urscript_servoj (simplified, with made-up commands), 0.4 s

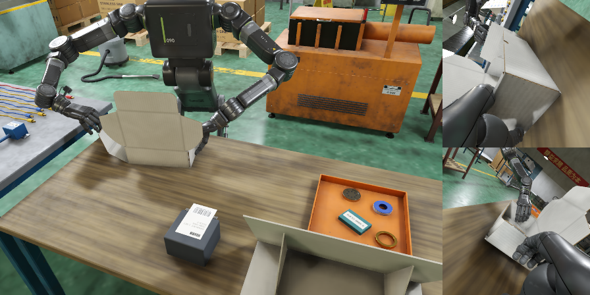R joints 57 61 -69 76 136 -68 -93, 450 -283 85, 2 34 -94, 5 94 34, 54, tips 15 12 124, 21 81 125, 4 81 125, -13 82 122, -27 83 110. L joints 51 48 -74 93 103 -30 -81, 487 116 23, 43 -21 -88, 5 98 -21, 5, tips 12 -41 123, 21 -59 126, 4 -62 125, -13 -64 122, -28 -67 110. Torso joints 304. Base. Camera 1490 363 778, -80 -11 -59, -11 99 -4
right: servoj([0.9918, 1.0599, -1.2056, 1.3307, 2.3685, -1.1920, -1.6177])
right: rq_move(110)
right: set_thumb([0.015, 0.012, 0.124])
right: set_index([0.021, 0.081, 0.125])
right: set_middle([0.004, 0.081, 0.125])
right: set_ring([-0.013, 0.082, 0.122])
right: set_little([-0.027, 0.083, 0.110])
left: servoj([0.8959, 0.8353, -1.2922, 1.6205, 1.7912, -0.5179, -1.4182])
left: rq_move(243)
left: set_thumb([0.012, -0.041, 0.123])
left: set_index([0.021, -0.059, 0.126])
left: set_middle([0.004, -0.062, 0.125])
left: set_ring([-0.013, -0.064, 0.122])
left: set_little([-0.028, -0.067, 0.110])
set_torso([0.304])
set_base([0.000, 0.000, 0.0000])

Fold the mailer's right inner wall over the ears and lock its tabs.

right: servoj([0.9238, 0.9986, -1.1621, 1.3255, 2.4335, -1.1532, -1.6557])
right: rq_move(111)
right: set_ring([-0.013, 0.081, 0.122])
left: servoj([0.8808, 0.8264, -1.2931, 1.5990, 1.7974, -0.5160, -1.4420])
left: rq_move(255)
left: set_thumb([0.016, -0.052, 0.119])
left: set_index([0.021, -0.049, 0.122])
left: set_middle([0.004, -0.057, 0.123])
left: set_ring([-0.013, -0.063, 0.121])
left: set_little([-0.027, -0.064, 0.109])
set_base([0.000, 0.000, -0.0002])
